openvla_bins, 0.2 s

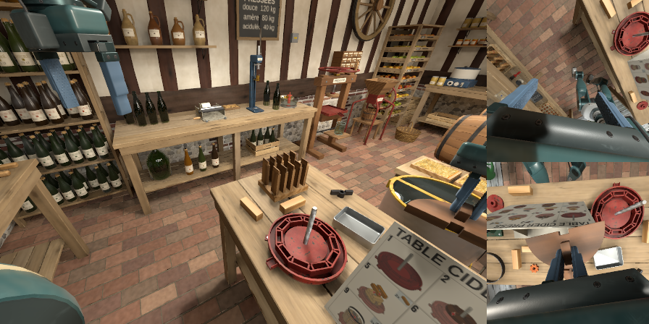R 435 93 371, -21 91 36, -63 -40 67, 15. L -245 -97 311, 0 85 52, 95 17 -28, 110. Base. Head 19 31. Camera 615, 0 -85 -52

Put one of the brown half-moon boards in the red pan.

128 128 128 128 128 128 1 128 128 128 128 128 128 255 146 147 150 128 128
